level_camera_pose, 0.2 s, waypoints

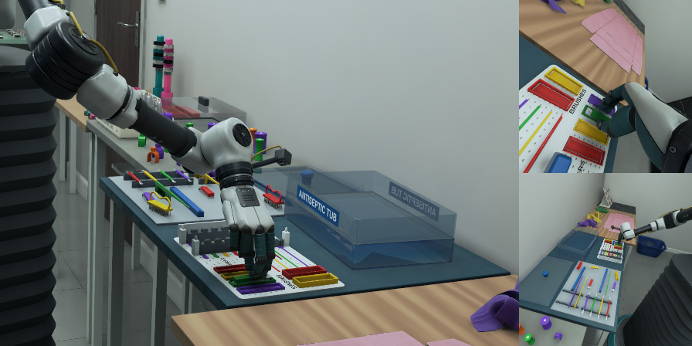R 23 515 1391, 0 100 0, 42 0 -91, 17, tips 15 30 124, 24 62 125, 7 62 125, -10 42 56, -22 42 51. Base. Camera 542, 2 24 97, 100 -6 0
R506629598500600500542500409017t500500500i500500500m500500500r500500500l500500500 B500500500

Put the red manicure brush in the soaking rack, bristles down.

R507620600501600498543498410018i500501500r500499504l501497504
